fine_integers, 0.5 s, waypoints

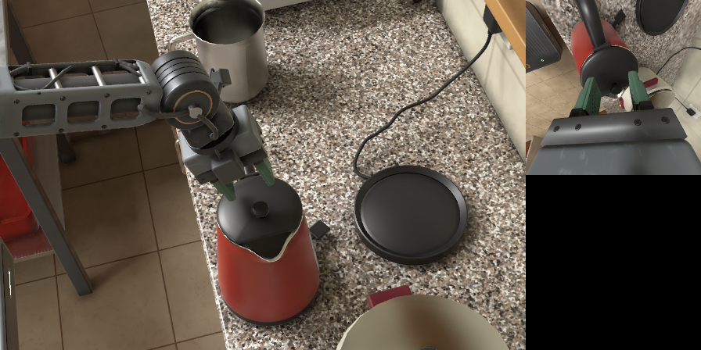R 571 46 250, 30 -7 -95, 95 -3 30, 46. Camera 509 -594 1121, 8 59 -80, 97 -23 -8
57131,4579,25044,20682,19882,2441,4595

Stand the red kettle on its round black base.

55081,10299,22912,17773,15969,5622,4595
